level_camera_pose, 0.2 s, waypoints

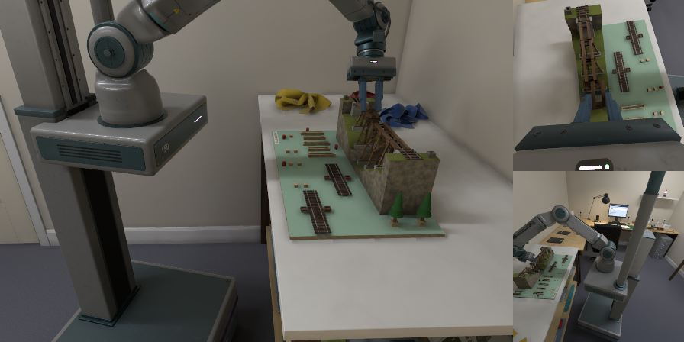R 285 280 863, -2 85 -52, -100 -1 3, 25. Base. Camera 440, 0 47 88, 100 0 0
R571570466498585448400499503025 B500500500

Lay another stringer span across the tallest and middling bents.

R574570465502585448400501497019
